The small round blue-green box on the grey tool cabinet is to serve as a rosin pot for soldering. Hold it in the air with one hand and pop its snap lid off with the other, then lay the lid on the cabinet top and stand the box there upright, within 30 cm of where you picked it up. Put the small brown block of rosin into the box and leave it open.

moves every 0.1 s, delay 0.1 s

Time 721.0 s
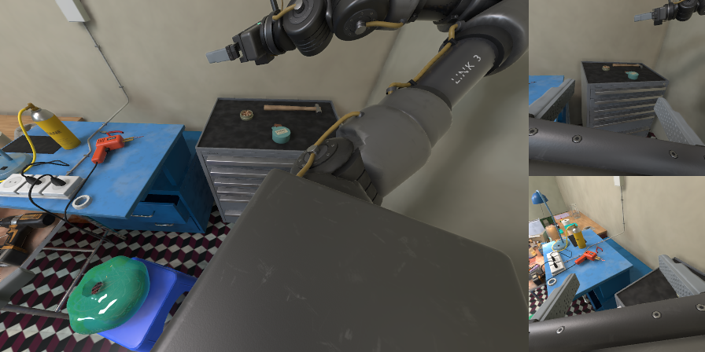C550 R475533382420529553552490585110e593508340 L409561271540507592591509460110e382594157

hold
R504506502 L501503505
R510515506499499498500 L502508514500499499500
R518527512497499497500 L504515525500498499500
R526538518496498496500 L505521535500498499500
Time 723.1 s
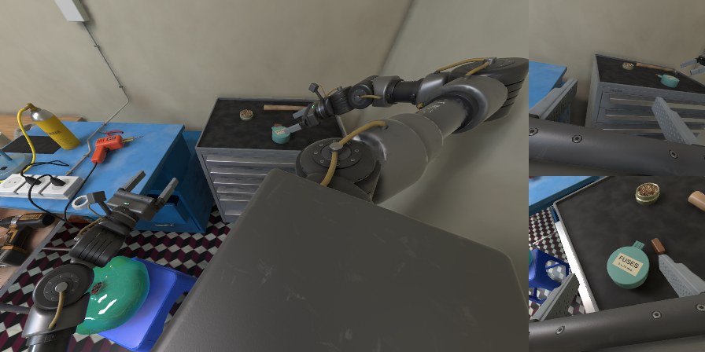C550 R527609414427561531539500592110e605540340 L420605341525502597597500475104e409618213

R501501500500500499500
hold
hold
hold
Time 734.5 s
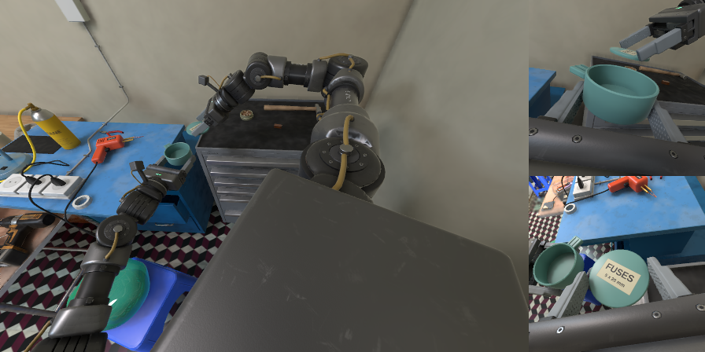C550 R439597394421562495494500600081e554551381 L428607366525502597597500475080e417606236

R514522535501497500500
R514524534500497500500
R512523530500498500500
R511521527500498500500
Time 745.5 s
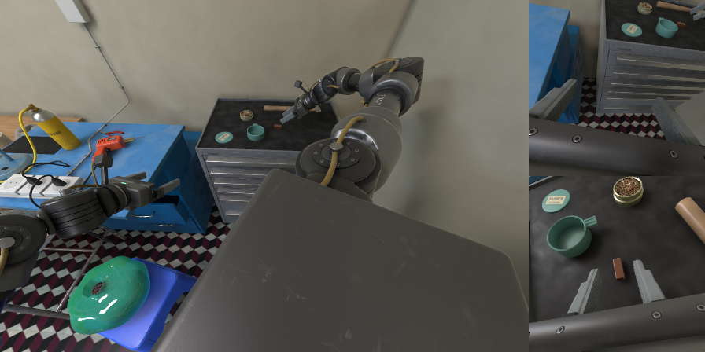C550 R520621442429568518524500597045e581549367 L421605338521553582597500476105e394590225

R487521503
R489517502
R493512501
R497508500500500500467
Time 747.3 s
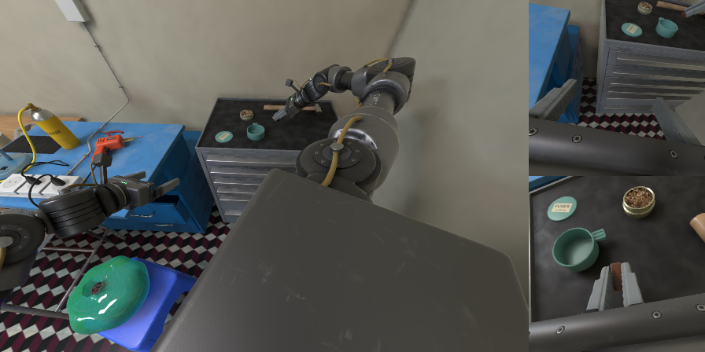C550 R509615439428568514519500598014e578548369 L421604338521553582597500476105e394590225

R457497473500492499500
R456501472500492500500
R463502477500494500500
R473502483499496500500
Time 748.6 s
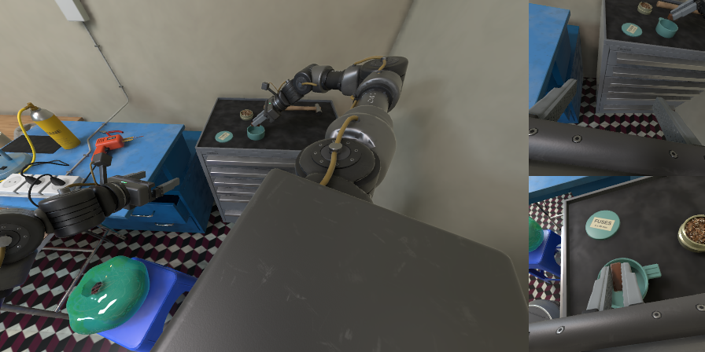C550 R487617427427568505507500600014e573549372 L421604338521553582597500476105e394590225

R496520501
R497520500
R498516500
R499511499
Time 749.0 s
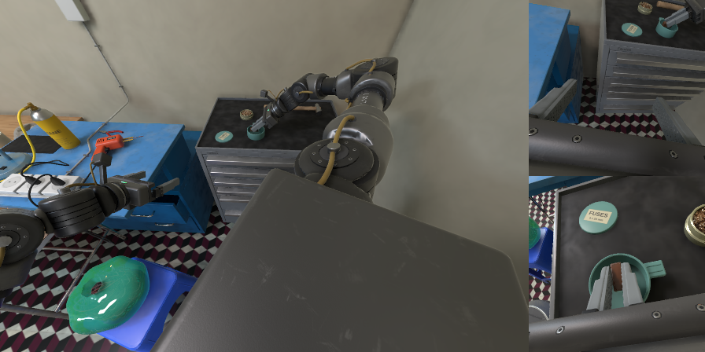C550 R486625427427568505507500600014e570551374 L421604338521553582597500476105e394590225

R499507499500500499509
hold
R500501500500500500500
hold
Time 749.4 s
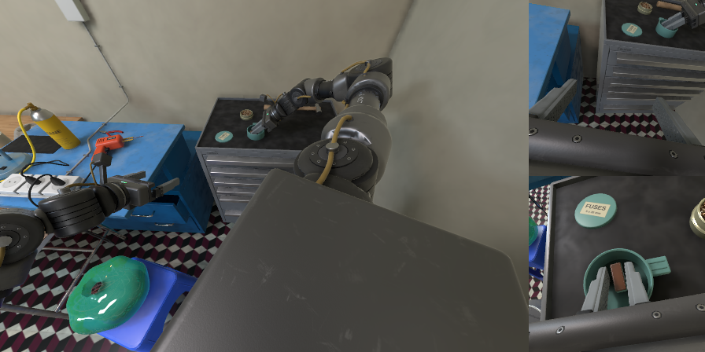C550 R486628427427568505507500600023e570551374 L421604338521553582597500476105e394590225

hold
hold
R501493499
R502486499
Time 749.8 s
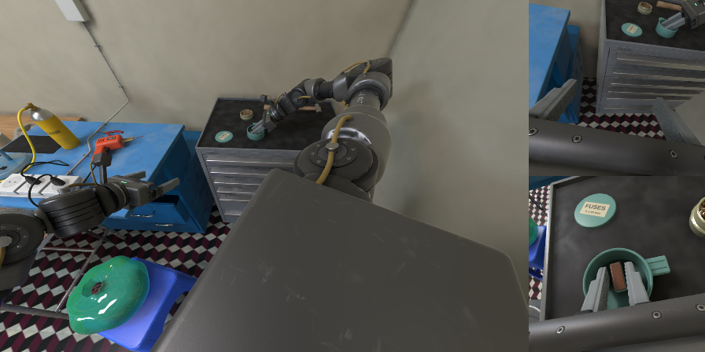C550 R486627427427568505507500600023e570551374 L421604338521553582597500476105e394590225

R503478500
R505472500
R509466499
R515464498e515496490
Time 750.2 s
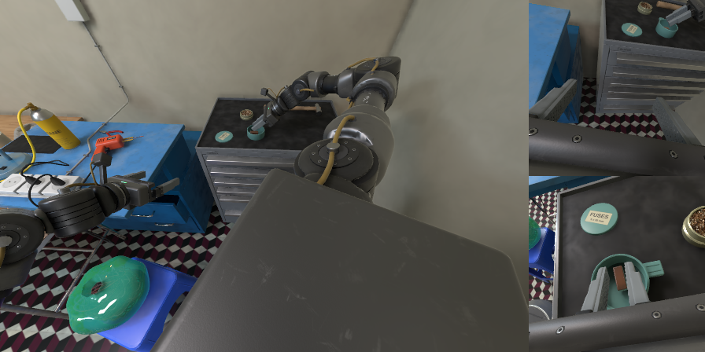C550 R488616427427568505507500600023e574548372 L421604338521553582597500476105e394590225

R519462498
R521462499
R519469499
R513477499
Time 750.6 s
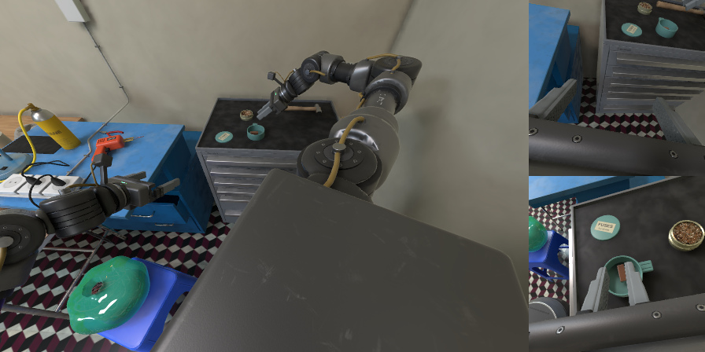C550 R496603426427568505507500600023e580546367 L421604338521553582597500476105e394590225

R506488499
hold
R500500500
hold
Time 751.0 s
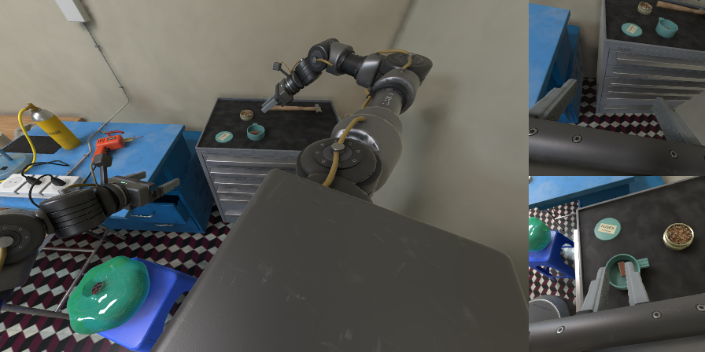C550 R498598426427568505507500600023e581546367 L421604338521553582597500476105e394590225

hold
hold
hold
hold
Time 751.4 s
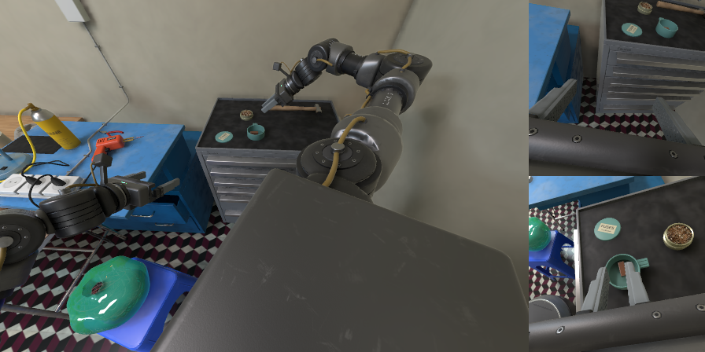C550 R498598426427568505507500600023e581546367 L421604338521553582597500476105e394590225

hold
hold
hold
hold
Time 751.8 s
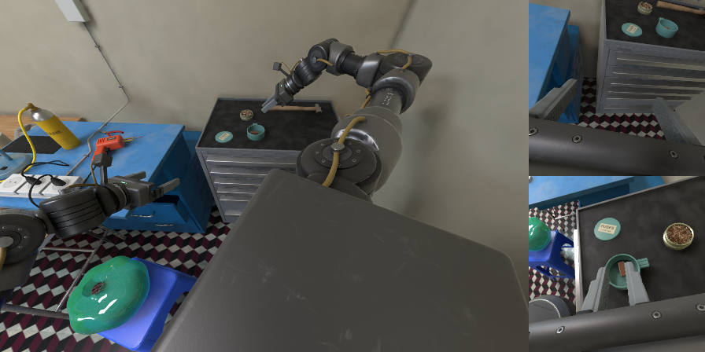C550 R498598426427568505507500600023e581546367 L421604338521553582597500476105e394590225

done
